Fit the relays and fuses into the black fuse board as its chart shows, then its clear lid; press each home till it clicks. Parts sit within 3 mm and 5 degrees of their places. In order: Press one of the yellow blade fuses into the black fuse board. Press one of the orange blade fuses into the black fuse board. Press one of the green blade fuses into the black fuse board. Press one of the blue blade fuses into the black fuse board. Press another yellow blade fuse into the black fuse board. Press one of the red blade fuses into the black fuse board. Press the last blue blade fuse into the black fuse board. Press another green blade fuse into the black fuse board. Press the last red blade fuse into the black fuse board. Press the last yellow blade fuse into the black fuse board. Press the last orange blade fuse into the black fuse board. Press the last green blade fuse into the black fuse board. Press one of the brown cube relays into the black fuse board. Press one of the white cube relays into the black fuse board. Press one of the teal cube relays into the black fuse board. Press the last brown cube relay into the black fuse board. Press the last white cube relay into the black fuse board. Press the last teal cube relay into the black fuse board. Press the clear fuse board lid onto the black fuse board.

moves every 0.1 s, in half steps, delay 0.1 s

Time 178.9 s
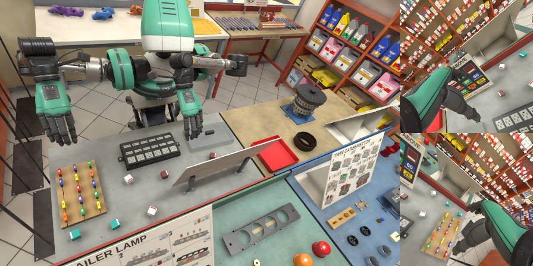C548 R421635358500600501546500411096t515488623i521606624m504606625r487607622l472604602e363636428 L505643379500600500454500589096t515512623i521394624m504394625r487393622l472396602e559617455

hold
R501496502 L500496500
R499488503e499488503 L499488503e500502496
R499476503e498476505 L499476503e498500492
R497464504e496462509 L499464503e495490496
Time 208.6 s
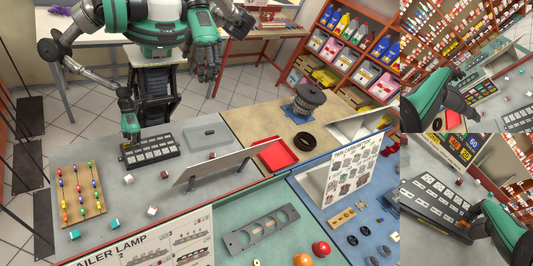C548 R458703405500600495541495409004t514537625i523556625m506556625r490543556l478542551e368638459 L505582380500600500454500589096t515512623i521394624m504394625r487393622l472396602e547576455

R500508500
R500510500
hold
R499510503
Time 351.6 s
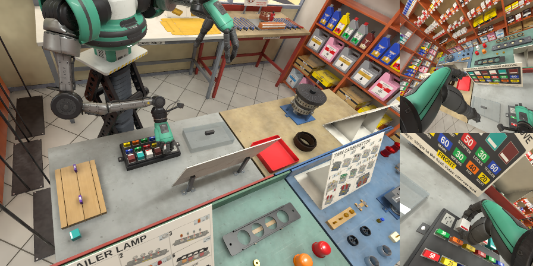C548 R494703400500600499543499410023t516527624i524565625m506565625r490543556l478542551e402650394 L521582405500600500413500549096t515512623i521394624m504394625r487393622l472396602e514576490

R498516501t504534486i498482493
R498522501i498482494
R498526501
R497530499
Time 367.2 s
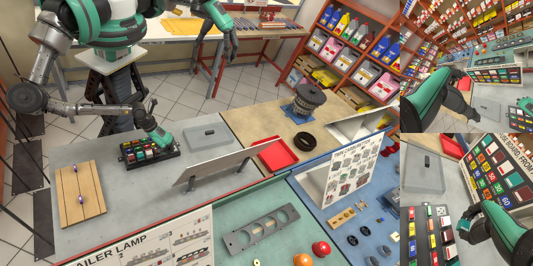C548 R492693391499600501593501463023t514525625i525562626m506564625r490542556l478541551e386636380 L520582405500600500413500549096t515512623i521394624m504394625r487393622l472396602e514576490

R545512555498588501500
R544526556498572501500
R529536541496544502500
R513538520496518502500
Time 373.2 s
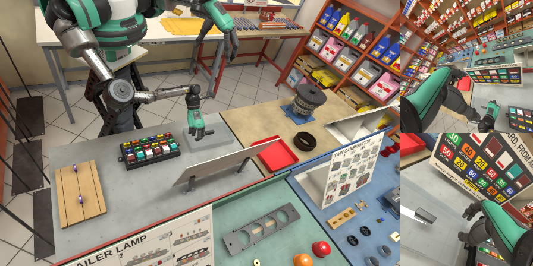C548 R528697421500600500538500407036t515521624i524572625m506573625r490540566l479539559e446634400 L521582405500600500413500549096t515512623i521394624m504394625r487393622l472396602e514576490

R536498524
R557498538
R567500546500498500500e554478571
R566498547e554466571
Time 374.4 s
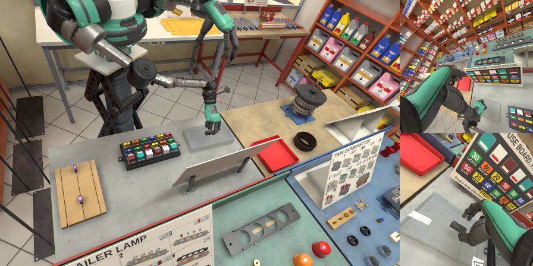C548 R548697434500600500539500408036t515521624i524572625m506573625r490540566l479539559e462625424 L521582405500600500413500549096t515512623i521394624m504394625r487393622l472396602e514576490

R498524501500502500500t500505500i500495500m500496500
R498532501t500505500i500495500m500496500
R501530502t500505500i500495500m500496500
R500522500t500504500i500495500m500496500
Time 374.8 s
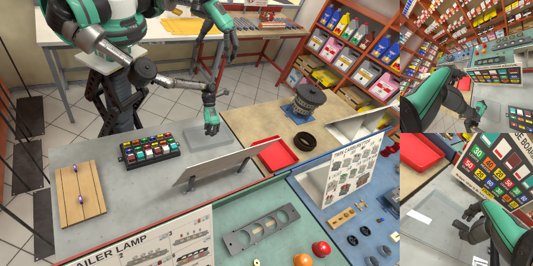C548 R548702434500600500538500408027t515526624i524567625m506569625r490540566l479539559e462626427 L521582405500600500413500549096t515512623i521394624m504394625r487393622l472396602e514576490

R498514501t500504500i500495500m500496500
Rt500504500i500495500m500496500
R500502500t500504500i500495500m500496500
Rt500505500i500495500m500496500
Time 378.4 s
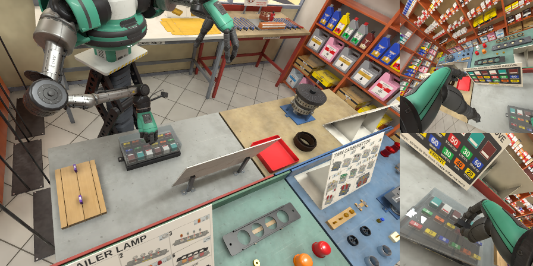C548 R476693402501600499543498410011t514533624i523558626m506559625r490542556l478542551e404620369 L521582405500600500413500549096t515512623i521394624m504394625r487393622l472396602e514576490

R499506503499504498500
hold
hold
hold
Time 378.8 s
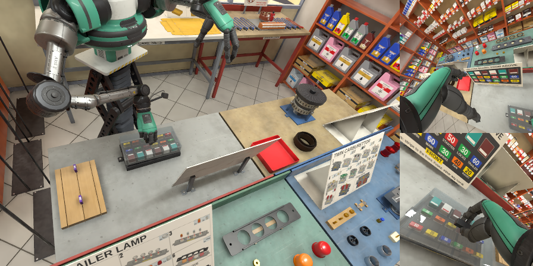C548 R476695402502600498541497409011t514533624i523558626m506559625r490542556l478542551e405622370 L521582405500600500413500549096t515512623i521394624m504394625r487393622l472396602e514576490

R500504500
R500510500501500497500
R498512501
R498508501
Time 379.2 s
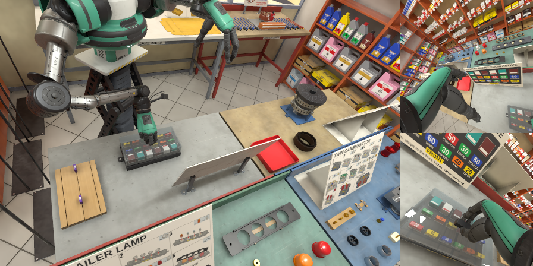C548 R476696402504600498540497409011t514533624i523558626m506559625r490542556l478542551e405623370 L521582405500600500413500549096t515512623i521394624m504394625r487393622l472396602e514576490

R500504500
R500502500
hold
hold
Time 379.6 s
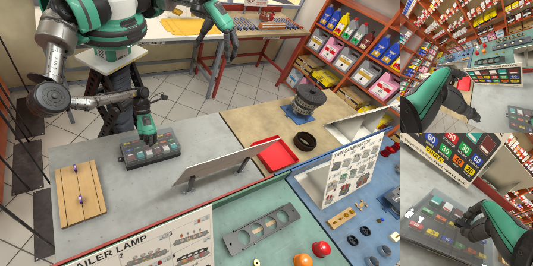C548 R476697402504600498540497409011t514533624i523558626m506559625r490542556l478542551e405623370 L521582405500600500413500549096t515512623i521394624m504394625r487393622l472396602e514576490

R500504500
R500512500
R498518501
R498524501
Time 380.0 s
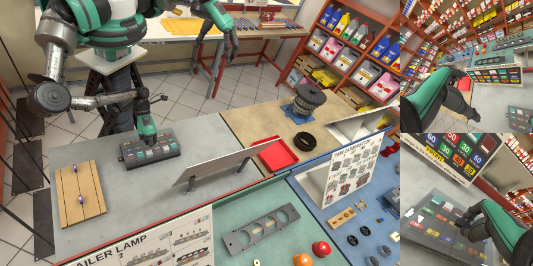C548 R476698402504600498540497409011t514532624i523558625m506558625r490542556l478542551e405623370 L520582405500600500413500549096t515512623i521394624m504394625r487393622l472396602e514576490

R498530501
R498534501
R498532501
R498530501
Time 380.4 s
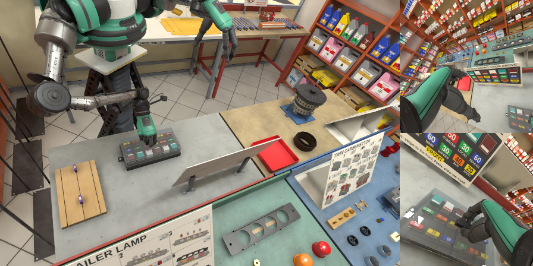C548 R476699402505600498540496409010t513533623i523558625m506558624r490542556l478542551e405624371 L520582405500600499413500549096t515512623i521394624m504394625r487393622l472396602e514576490

R498518501502500504500
R498506501
R498496501
R498490501
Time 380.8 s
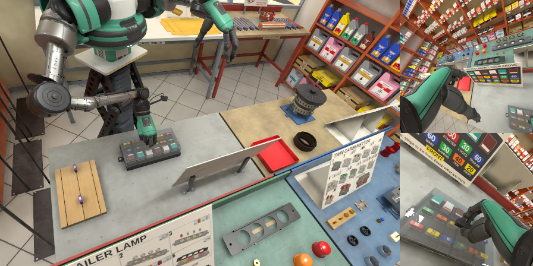C548 R476698402504600499540497408011t514532624i523558625m506559625r490542556l478542551e405624371 L521582405500600500413500549096t515512623i521394624m504394625r487393622l472396602e514576490

hold
R501492502
hold
hold
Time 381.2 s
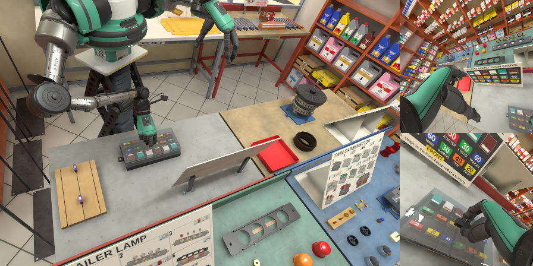C548 R476698402503600499540497409011t514533624i523558626m506559625r490542556l478542551e405624371 L521582405500600500413500549096t515512623i521394624m504394625r487393622l472396602e514576490

R500498500t501513496i499492497m500494497r500501500
R500500500t500504499i500497499m500498499r500501500
R500496500t500499500i500501500m500501500r500499500
R500492500i500502500m500502500r500499500
R501486502502500504500t500499500i499502500m500502500
R500478500504500507500t500498500i500502500m500502500
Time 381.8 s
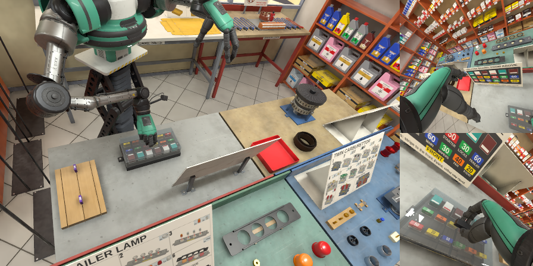C548 R476697402504600499540497409015t514531624i524560626m506561625r490542556l478542551e404624370 L520582405500600500413500549096t515512623i521394624m504394625r487393622l472396602e514576490

R495460496t501494500i500507500m500506500r500500501l500499501
R487444489t501489500i500512500m500511500r500498503l500499503e484468483
R465436469t501486500i500516500m500515500r500499506l501498506e456450478
R444440451t500484500i500517500m500517500r500499504
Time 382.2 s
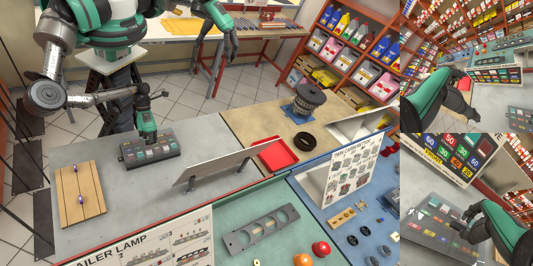C548 R474688401501600500541500409033t515522624i523570626m506570625r490541558l478540553e400617367 L521582405500600500413500549096t515512623i521394624m504394625r487393622l472396602e514576490

R435452442t500489500l501500502
R439468446r500500502l500500502
R452478457l501499502
R465486469r500500502l501499503
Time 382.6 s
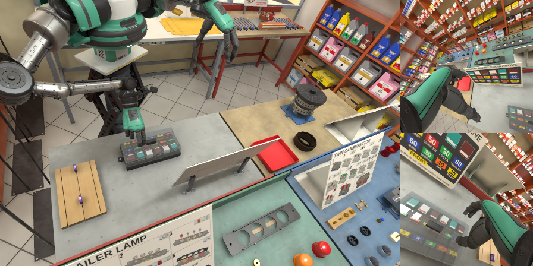C548 R462679389501600500540500409060t515509624i524584626m506584625r490540562l478539557e383605365 L520582405500600500413500549096t515512623i521394624m504394625r487393622l472396602e514576490

R482492483r500500502l500500502
Rr500500502
Rr500500502
R500500500498500501500
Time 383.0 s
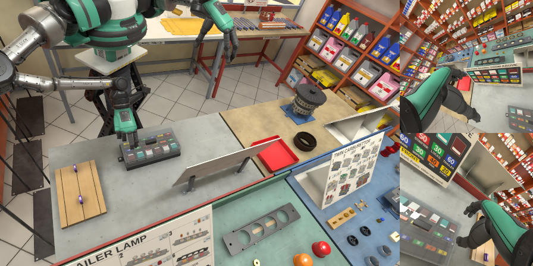C548 R458678386501600500541500409060t515509624i524584626m506584625r490540565l478539559e379602366 L521582405500600500413500549096t515512623i521394624m504394625r487393622l472396602e514576490

hold
hold
hold
hold
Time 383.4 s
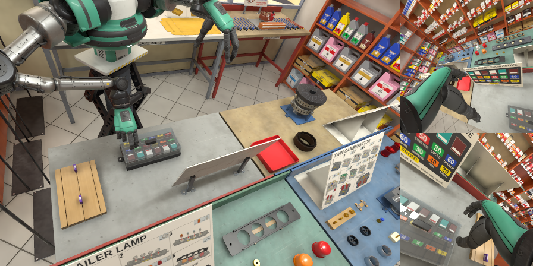C548 R458678386500600500541500409060t515509624i524584626m506584625r490540566l478539560e379602366 L521582405500600500413500549096t515512623i521394624m504394625r487393622l472396602e514576490

hold
hold
hold
hold
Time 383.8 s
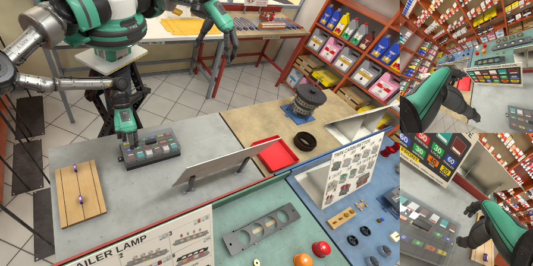C548 R458678386500600500541500409060t515509624i524584626m506584625r490540566l478539560e379602366 L521582405500600500413500549096t515512623i521394624m504394625r487393622l472396602e514576490

hold
hold
hold
hold
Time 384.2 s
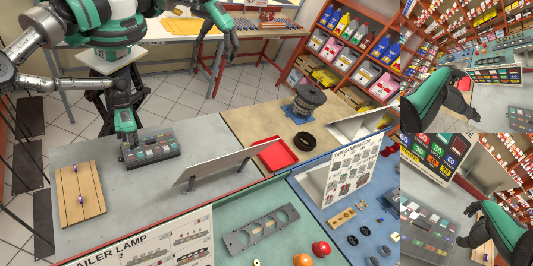C548 R458678386500600500541500409060t515509624i524584626m506584625r490540566l478539560e379602366 L521582405500600500413500549096t515512623i521394624m504394625r487393622l472396602e514576490

done
